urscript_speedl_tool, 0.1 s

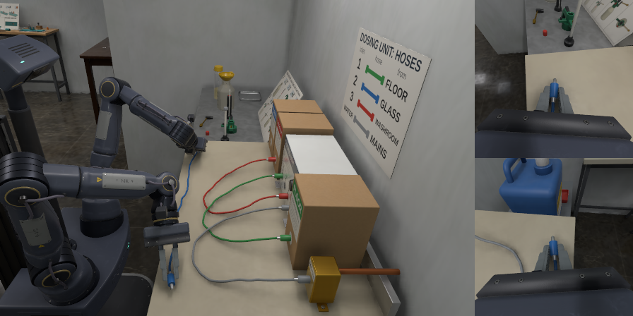R -136 657 542, 17 68 -71, -97 0 -24, 16. L -137 659 1190, 17 67 72, 97 0 -22, 16. Base. Camera 1537, 2 50 86, 100 -4 0

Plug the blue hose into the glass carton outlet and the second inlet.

speedl(in_tool([-0.015, -0.115, -0.179, 0.40, 0.03, -0.38]), a=5) # right
rq_move(255) # right
speedl(in_tool([0.107, 0.049, -0.050, -0.42, 0.00, 0.38]), a=5) # left
rq_move(255) # left
set_base([0.000, 0.000, 0.00])
